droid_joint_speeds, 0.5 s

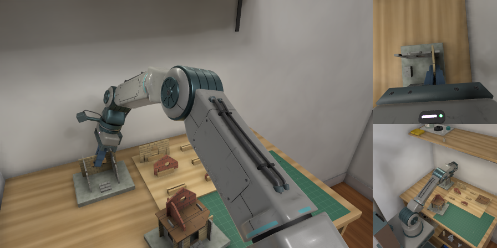R joints 2 64 19 57 9 59 -89, 733 174 62, -1 42 -91, 100 2 0, 4. Torso joints 529. Base. Camera 23 202 592, 77 -38 -51, -43 -90 1

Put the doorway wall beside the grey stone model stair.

[0.00, 0.00, 0.00, 0.00, 0.00, 0.00, 0.00, 0.77, 0.000, 0.000, 0.000, 0.000]
